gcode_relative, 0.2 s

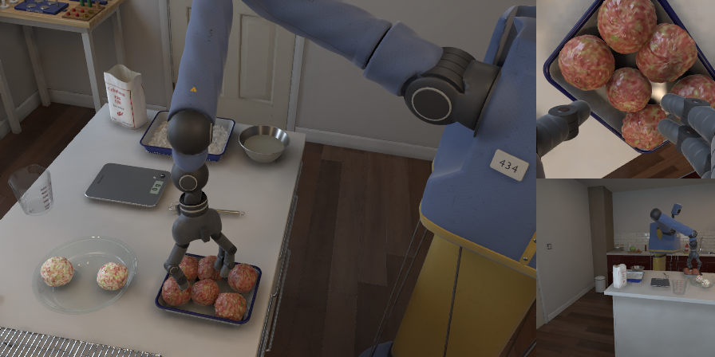R 514 -551 998, 8 17 -98, -91 41 -1, 75, tips 0 -50 177, 15 47 178, -15 48 178. Base. Camera 1088 -60 1890, -67 -40 -62, -55 83 6

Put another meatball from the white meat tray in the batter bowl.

G91 G1 X0.6 Y2.0 Z-19.0 A7.5 B-3.3 C0.9 S75.3
